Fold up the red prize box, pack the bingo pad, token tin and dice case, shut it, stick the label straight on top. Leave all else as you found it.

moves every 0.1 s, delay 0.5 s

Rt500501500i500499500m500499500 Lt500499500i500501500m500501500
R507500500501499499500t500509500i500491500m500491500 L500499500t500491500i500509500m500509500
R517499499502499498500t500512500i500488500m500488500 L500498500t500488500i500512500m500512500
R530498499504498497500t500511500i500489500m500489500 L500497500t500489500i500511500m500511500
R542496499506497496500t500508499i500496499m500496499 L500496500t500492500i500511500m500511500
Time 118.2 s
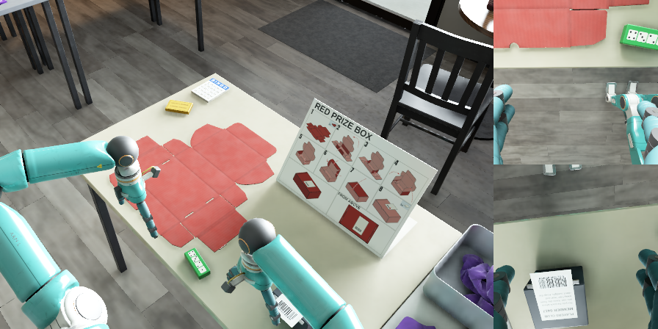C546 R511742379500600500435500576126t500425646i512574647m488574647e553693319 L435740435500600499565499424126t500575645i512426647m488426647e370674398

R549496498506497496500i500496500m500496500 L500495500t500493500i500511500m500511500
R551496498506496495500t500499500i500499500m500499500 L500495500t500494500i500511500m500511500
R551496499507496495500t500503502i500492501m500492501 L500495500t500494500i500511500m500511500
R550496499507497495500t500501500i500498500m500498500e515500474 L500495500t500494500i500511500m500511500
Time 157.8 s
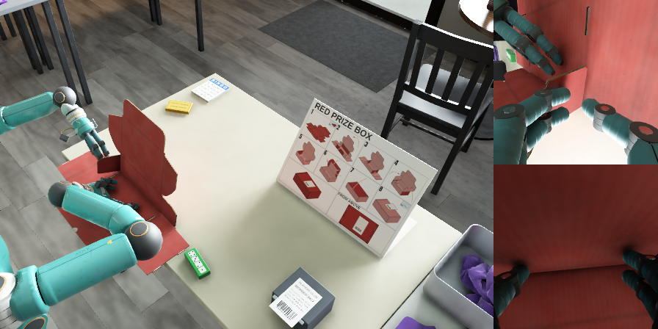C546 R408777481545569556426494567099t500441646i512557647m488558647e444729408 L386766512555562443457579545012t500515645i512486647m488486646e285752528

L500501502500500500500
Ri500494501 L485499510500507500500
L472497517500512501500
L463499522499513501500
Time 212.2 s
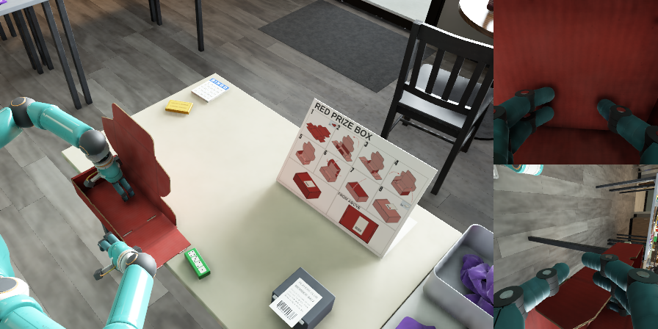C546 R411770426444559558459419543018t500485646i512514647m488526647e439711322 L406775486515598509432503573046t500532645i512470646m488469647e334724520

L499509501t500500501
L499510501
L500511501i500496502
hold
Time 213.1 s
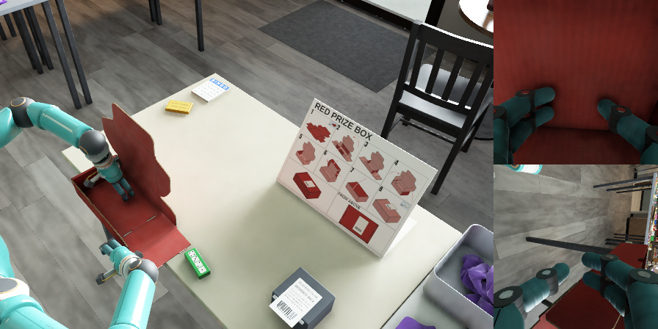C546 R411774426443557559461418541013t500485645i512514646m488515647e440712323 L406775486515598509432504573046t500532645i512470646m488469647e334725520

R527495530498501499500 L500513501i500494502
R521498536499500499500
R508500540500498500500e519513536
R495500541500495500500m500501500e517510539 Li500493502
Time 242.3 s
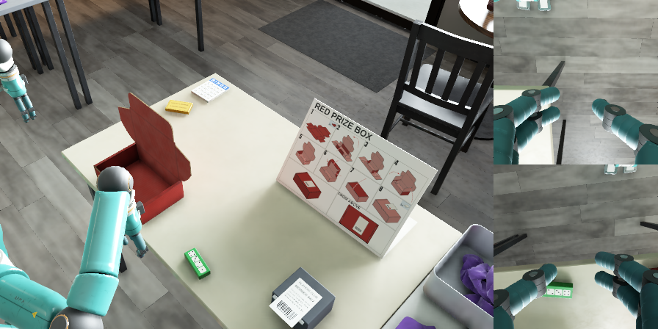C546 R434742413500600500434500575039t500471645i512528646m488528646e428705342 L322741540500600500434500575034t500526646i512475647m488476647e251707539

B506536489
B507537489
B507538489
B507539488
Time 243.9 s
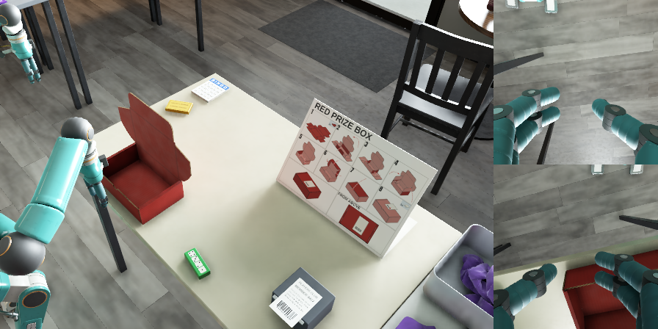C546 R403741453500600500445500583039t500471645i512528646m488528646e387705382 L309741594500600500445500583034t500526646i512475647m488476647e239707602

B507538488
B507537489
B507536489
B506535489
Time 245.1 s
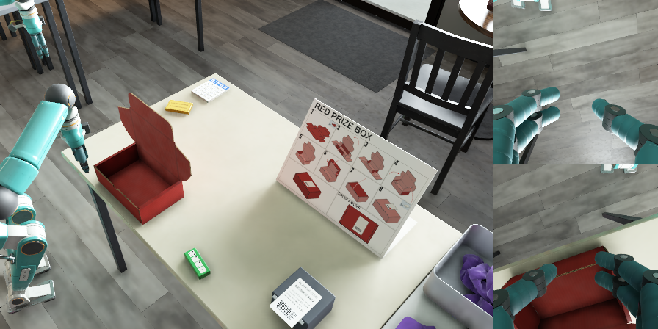C546 R384741485500600500454500589039t500471645i512528646m488528646e360705417 L304741635500600500454500589034t500526646i512475647m488476647e235707651

B503521493
B503519494
B503516495
B503514496
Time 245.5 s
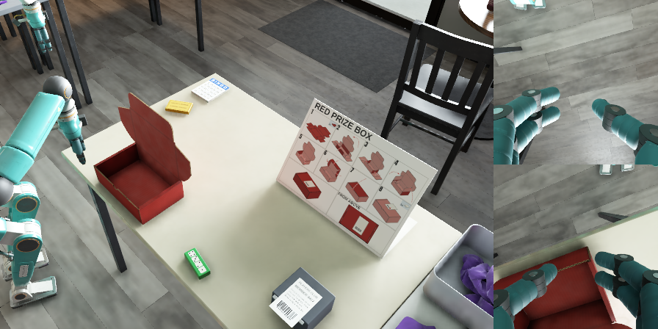C546 R379741493500600500456500590039t500471645i512528646m488528646e354705426 L304741646500600500456500590034t500526646i512475647m488476647e235707663

B502512497
B502510497
B501508497
B501506498
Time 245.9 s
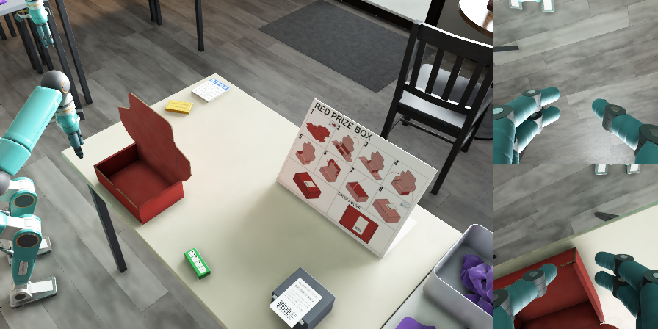C546 R376741499500600500458500591039t500471645i512528646m488528646e350705433 L303741653500600500458500591034t500526646i512475647m488476647e235707672

hold
B500501500
B501502498
B503505495
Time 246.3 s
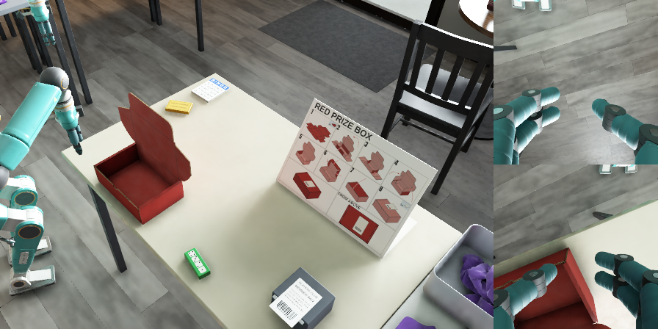C546 R374741503500600500459500591039t500471645i512528646m488528646e347705437 L303741657500600500459500591034t500526646i512475647m488476647e235707678

B506509491
B508512488
B510515485
B512518482
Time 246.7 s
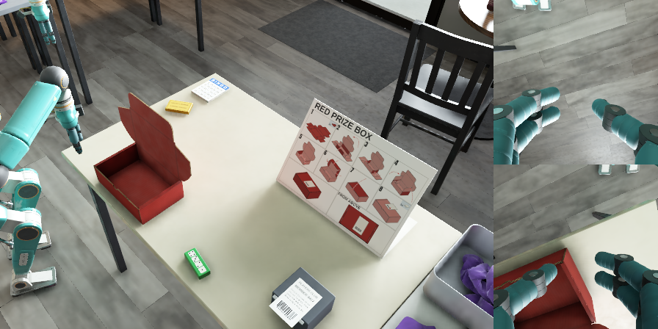C546 R374741503500600500459500591039t500471645i512528646m488528646e346705438 L304741658500600500459500591034t500526646i512475647m488476647e235707679

B514521479
B516524476
B518526473
B520528470
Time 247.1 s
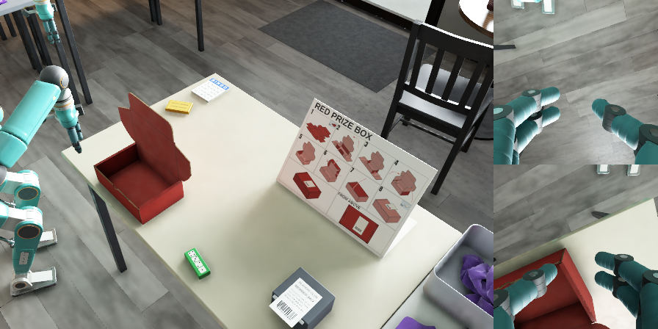C546 R374741504500600500462500592039t500471645i512528646m488528646e345705440 L308741661500600500462500592034t500526646i512475647m488476647e239707684

B521530468
B522533467
R500500501 B523535465
B525536463
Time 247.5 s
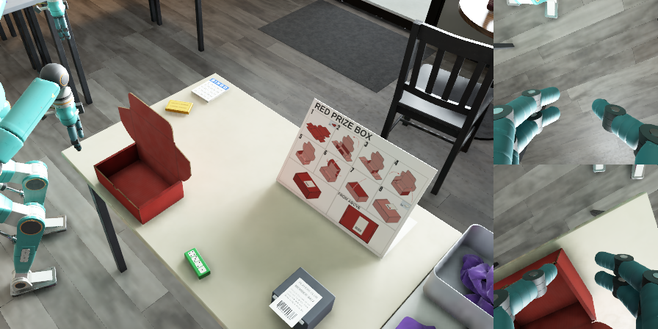C546 R373741507500600500467500594039t500471645i512528646m488528646e340705444 L316741667500600500467500594034t500526646i512475647m488476647e250707694

B526536462
B526537462
B527538461
B527539460
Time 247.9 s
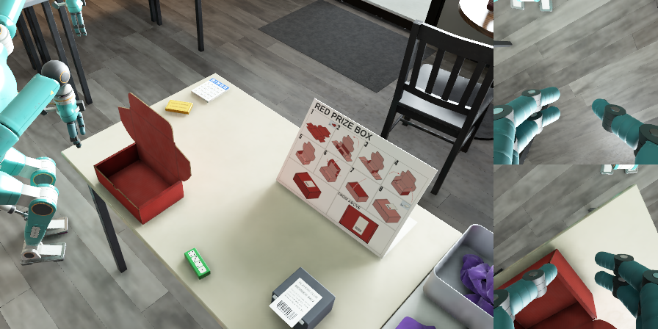C546 R373741510500600500476500597039t500471645i512528646m488528646e334705452 L331741675500600500476500597034t500526646i512475647m488476647e268707709

B527539460
B527538460
B527537461
B526537461
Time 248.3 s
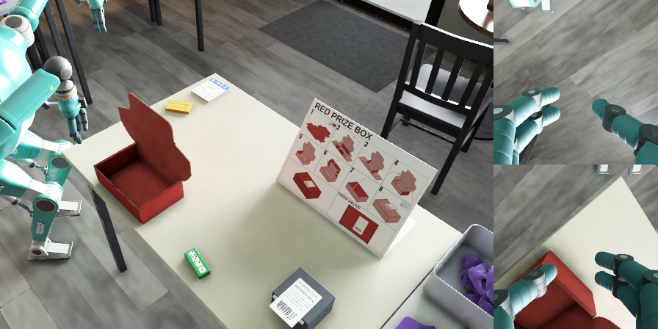C546 R373742515500600500487500599039t500471645i512528646m488528646e328705461 L350741684500600500487500599034t500526646i512475647m488476647e291707724

B525536463
B524535464
B523533466
B522532467
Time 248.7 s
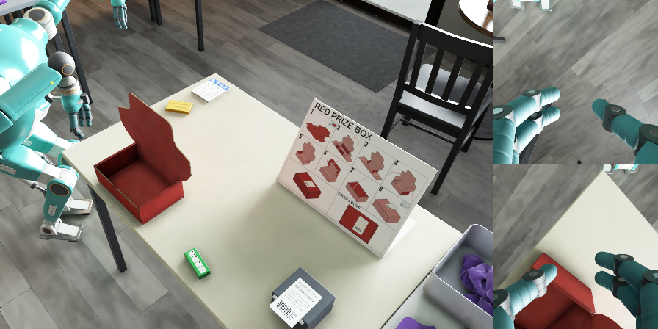C546 R374741521500600500500500600039t500471645i512528646m488528646e322705472 L374741691500600500500500600034t500526646i512475647m488476647e317707737

B520530470
B518527472
B517524475
B515521478
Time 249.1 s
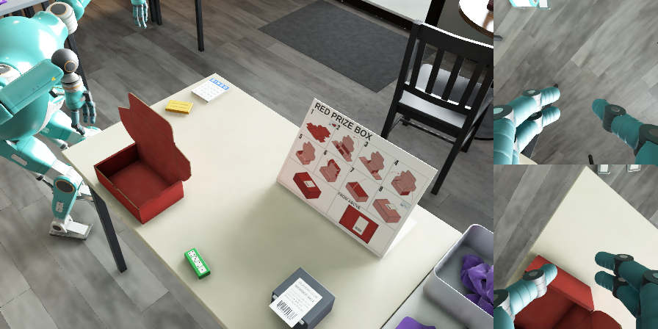C546 R375741526500600500512500599039t500471645i512528646m488528646e318705483 L394741695500600500511500599034t500526646i512475647m488476647e343707747

B513519481
B510516483
B508513486
B506510490
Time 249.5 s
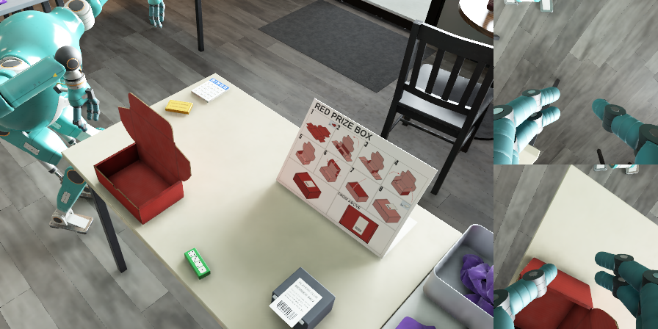C546 R376741529500600500519500598039t500471645i512528646m488528646e316705492 L408741696500600500519500598034t500526646i512475647m488476647e365707753

B505507494
hold
hold
hold
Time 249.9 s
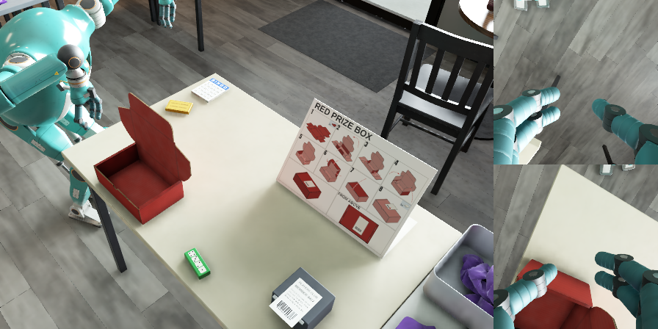C546 R377741531500600500526500597039t500471645i512528646m488528646e314705498 L420741696500600500526500597034t500526646i512475647m488476647e380707755

hold
hold
L506502491500496500500t500501500i500499500m500499500
L512504479500491500500t500509500i500491500m500490500
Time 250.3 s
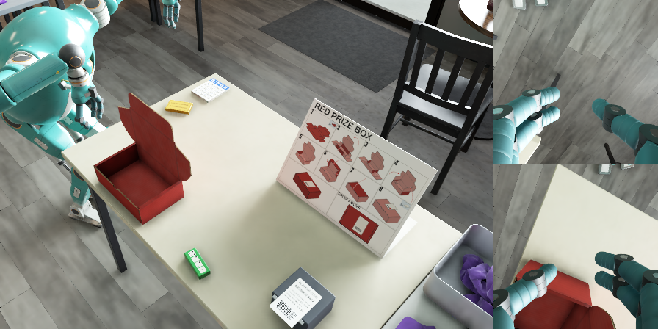C546 R378741532500600500527500596039t500471645i512528646m488528646e314705500 L424741696500600500527500596034t500526646i512475647m488476647e385707756

L520507467500485500500t500517500i500482500m500482500
L526509459500481500500t500524500i500476500m500475500
L528510455500479500500t500527499i500473499m500473499
L528509454500479499500t500528499i500475499m500472499
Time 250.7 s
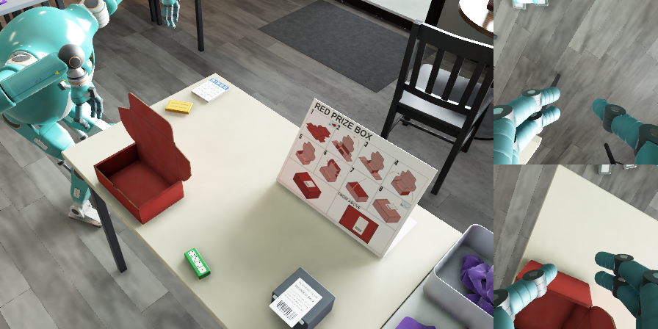C546 R377741532500600500527500596039t500471645i512528646m488528646e314705500 L423741695500600500526500596034t500526646i512475647m488476647e385707756

L528509455500479499500t500521500i500479499m500476499e531504458
L527510455500479499500t500514500i500486500e525497458
L527509455500479499500i500491500e521496458
L528509456499479499500t500504499e519497456
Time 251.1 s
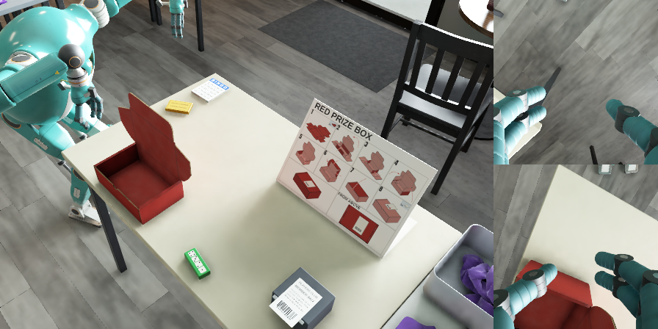C546 R377741532500600500527500596039t500471645i512528646m488528646e314705500 L433744681500600500503500600072t500545646i512456648m488456647e399710746

L528509456499479499500t500502500
L528509456500480499500t500501500
L527509455500480499500
L526509456499480499500
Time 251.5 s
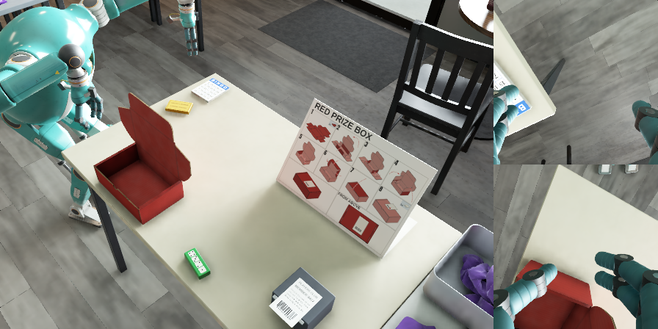C546 R377741532500600500527501596039t500471645i512528646m488528646e314705500 L443748664499600500476499597122t500570646i512432647m488430646e413712728

L522508465499483499500
L516505475500488499500
L509502487500494499500
hold
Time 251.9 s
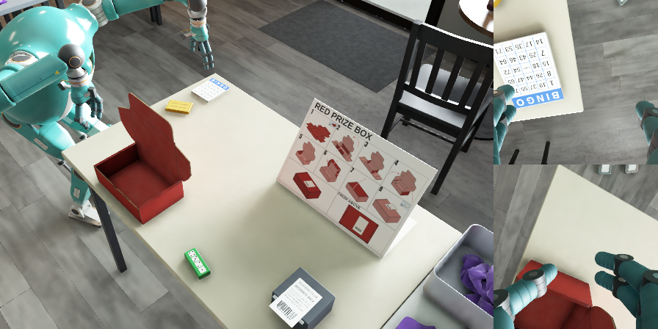C546 R377741532500600500527501596039t500471645i512528646m488528646e314705500 L457752642499600501444499583126t500574646i512428647m488428646e421712708

hold
hold
hold
L498522497
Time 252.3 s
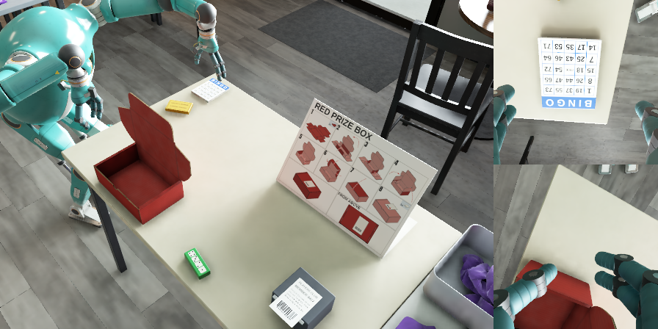C546 R377741532500600500527500596039t500471645i512528646m488528646e314705500 L466755628499600500427499568126t500573646i512428647m488428646e423713689

L497543494
L498545495e503519502
L499533497
L499523499
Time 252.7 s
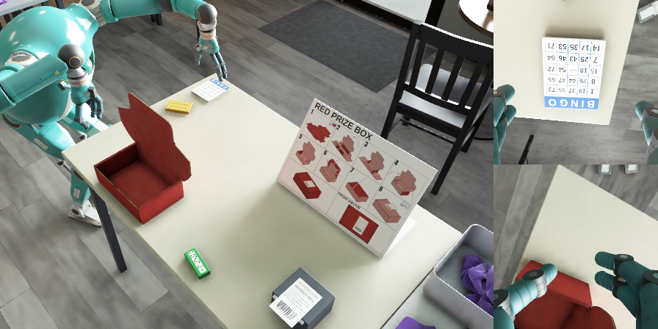C546 R377741532500600500527500596039t500471645i512528646m488528646e314705500 L466755628500600500427500568126t500573646i512428647m488428646e423713687

L500517500
L500510500
hold
L500500500
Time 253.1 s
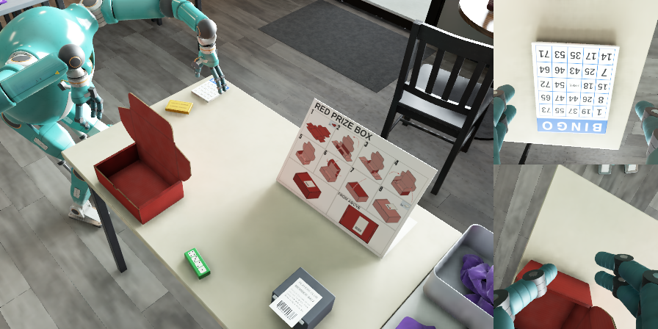C546 R377742532500600500527500596039t500471645i512528646m488528646e314705500 L465770626500600500427500568126t500573646i512428647m488428646e424720688

hold
hold
L500503500
L500505500i500500499
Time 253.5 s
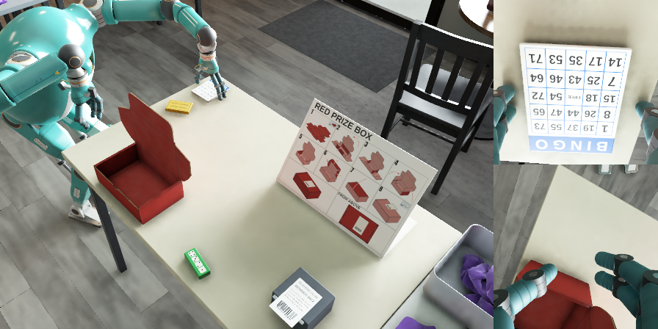C546 R377741532500600500527500596039t500471645i512528646m488528646e314705500 L465777626500600500427500568126t500573646i512428647m488428646e425724689

L500500500
hold
hold
hold
Li500500501
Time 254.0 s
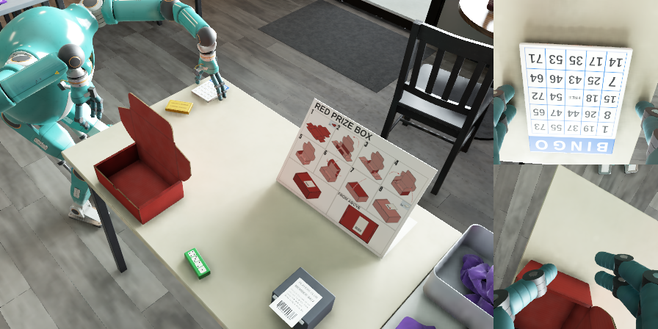C546 R377741532500600500527500596039t500471645i512528646m488528646e314705500 L465777626500600500427500568126t500573646i512428647m488428646e425724689

hold
Lt500499500i500502501m500502501
Lt500491500i500511500m500510500
Lt500488500i500512500m500513500
Lt500489500i500512500m500512500
Lt500492500i500512500m500512500
Lt500493500i500512500m500512500
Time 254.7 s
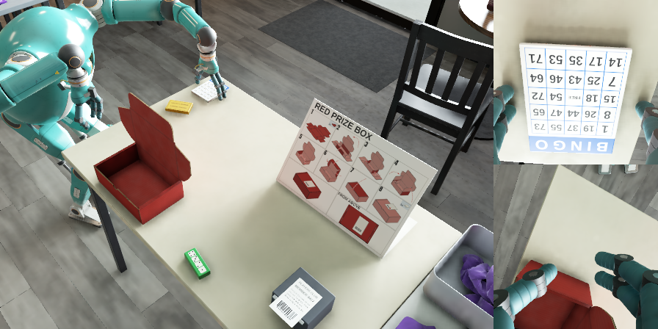C546 R377741532500600500527500596039t500471645i512528646m488528646e314705500 L465777626500600500427500568126t500573646i512428646m488428646e425724689

Lt500494500i500513500m500512500
Lt500498500i500501500m500501500
Lt500492502i500508501m500508501
Lt500479502i500516501m500517501
